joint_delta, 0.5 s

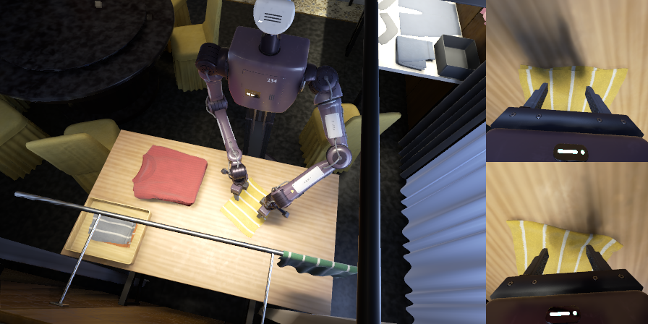R joints -8 0 -31 87 5 -72 -52, 374 -15 854, 10 11 -99, -97 23 -8, 75. L joints 57 29 -100 72 -52 -13 10, 445 124 856, -2 -13 -99, 87 -49 5, 74. Torso joints 940. Base. Camera 905 52 2265, -45 -6 -89, -21 98 4

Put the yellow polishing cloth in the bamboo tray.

R539454520421570486582500 L496425497372483560462500
